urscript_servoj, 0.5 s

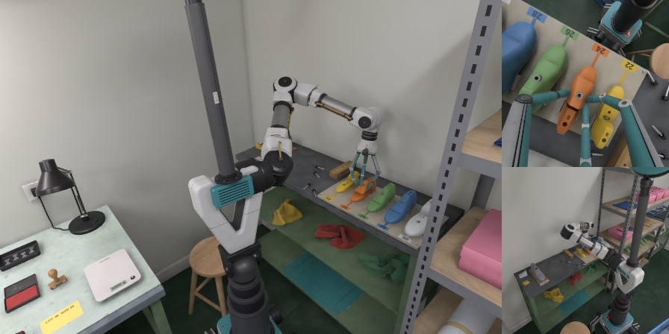R joints 132 31 71 125 57 75 18, 28 -606 50, -4 15 -99, 99 11 -2, 27, tips 0 -40 200, 9 5 200, -7 5 199. Torso joints 238. Base. Camera -764 304 813, 78 -39 -49, -49 -87 -9
servoj([2.3080, 0.5456, 1.2377, 2.1855, 1.0017, 1.3160, 0.3168])
rq_move(216)
set_thumb([0.000, -0.040, 0.200])
set_index([0.009, 0.005, 0.200])
set_middle([-0.007, 0.005, 0.199])
set_torso([0.238])
set_base([0.000, 0.000, 0.0000])

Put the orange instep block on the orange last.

servoj([2.2970, 0.5857, 1.2735, 2.1275, 1.0004, 1.3339, 0.3730])
rq_move(238)
set_thumb([0.000, -0.032, 0.199])
set_index([0.005, -0.002, 0.198])
set_middle([-0.004, -0.001, 0.197])
set_base([0.000, 0.000, 0.0001])
